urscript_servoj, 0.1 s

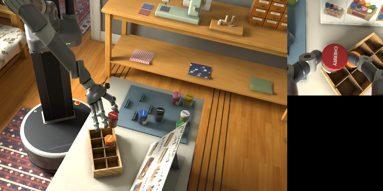R joints 25 49 41 127 7 -29 46, 618 213 959, 57 45 -69, 69 -72 10, 44, tips 0 -35 176, 30 100 174, 0 32 178, -30 106 172. Torso joints 855. Base. Camera 1603 -92 2087, -65 31 -69, 35 93 8
servoj([0.4386, 0.8585, 0.7201, 2.2140, 0.1156, -0.5114, 0.8086])
rq_move(182)
set_thumb([0.000, -0.035, 0.176])
set_index([0.030, 0.100, 0.174])
set_middle([0.000, 0.032, 0.178])
set_ring([-0.030, 0.106, 0.172])
set_torso([0.855])
set_base([0.000, 0.000, 0.0000])

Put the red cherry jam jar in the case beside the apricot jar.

servoj([0.4852, 0.8519, 0.7163, 2.2237, 0.1076, -0.5062, 0.8176])
rq_move(206)
set_thumb([0.000, -0.020, 0.172])
set_middle([0.000, 0.011, 0.171])
set_ring([-0.030, 0.108, 0.170])
